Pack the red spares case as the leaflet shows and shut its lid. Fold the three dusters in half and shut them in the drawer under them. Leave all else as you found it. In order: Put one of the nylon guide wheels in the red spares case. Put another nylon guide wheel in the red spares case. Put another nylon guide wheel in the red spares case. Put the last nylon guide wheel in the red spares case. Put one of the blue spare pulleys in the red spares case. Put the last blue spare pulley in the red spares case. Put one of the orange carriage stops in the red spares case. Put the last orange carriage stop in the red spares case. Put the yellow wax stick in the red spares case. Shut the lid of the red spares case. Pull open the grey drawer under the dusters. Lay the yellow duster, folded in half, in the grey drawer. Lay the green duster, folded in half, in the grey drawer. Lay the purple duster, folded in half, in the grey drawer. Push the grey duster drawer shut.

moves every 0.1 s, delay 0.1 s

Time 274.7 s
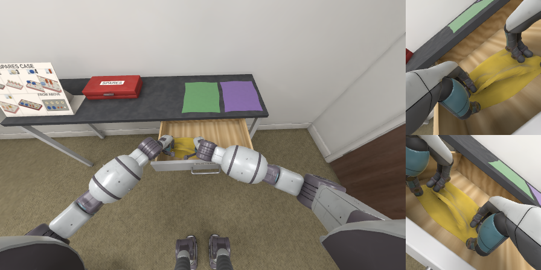C556 R491700348500600498482502598041t521527653i530590655m506588654e602637274 L444701351499600498490498401037t522469653i530410655m505413654e374638233 E498556

R501501497t500498500m500512499 L499501497t499505500m500496500
R501501497m500506500 L499500497
R500501498m500502501 L499500497
R500501498t500501500i499498500m500499501 L499501497i500501499m501499500
R501501497m500498501 L500501497
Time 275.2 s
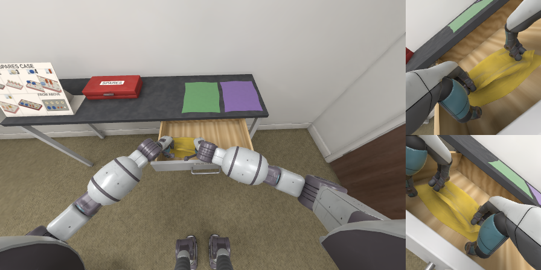C556 R492700347500600499482501598051t521525653i530595654m506598654e602637273 L444701349499600498490498401044t521474653i530409655m506409654e373638231 E498556

R501502496i499496500m501496501 L500501497
R501501496i500496500m501496501 L500502497i500501500
R501501496i500496500m501496501 L499502497m499500500
R501502497i500496500m500496501 L499502497
R500502497 L499502497
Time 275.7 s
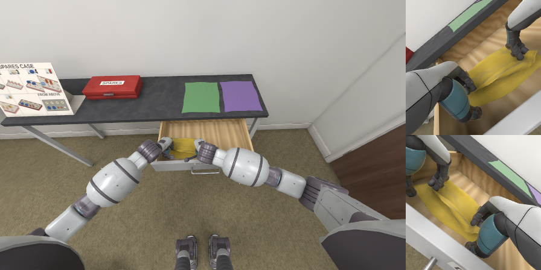C556 R492700345500600499482501598045t521526653i530591655m506592654e603637272 L443702348499600499490499401044t521474653i530409654m506409654e373637230 E498556

hold
Rm500499500 Li500502500
Lm500501501
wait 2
Rm500500501
Ri499499500 L500502500
R500499500 L500499500
R500495500 L500496501
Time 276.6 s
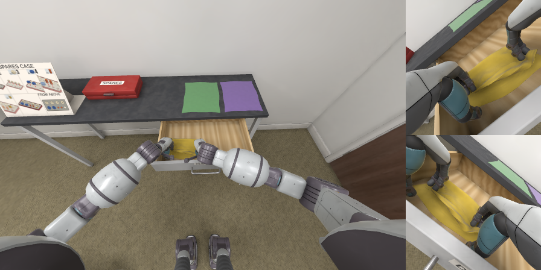C556 R492700345501600499482501598043t521526653i530590655m506590655e603638272 L443701347499600499490499401043t521474653i530410654m505410655e372637229 E498556

R500490502 L500490503i501500501m501499500
R500484504i500501500 L500484504i500499500
R500482505i501501500m500500499 L499481505
R500482506 L499481506
R500484506 L500485506
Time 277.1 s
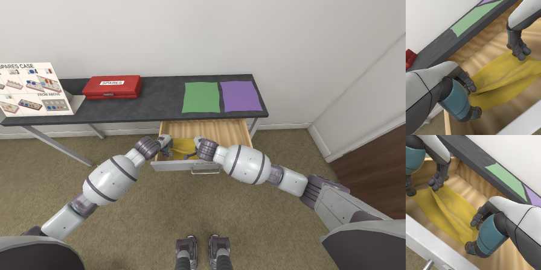C556 R492692346500600498482502598044t521526653i530590655m506590654e603636274 L443693349499600499490498401044t521474653i530410654m506409655e371636232 E498556

R500488505m500501500e501495509 L500489505
R500493503e501496507 L500493503
hold
hold
hold
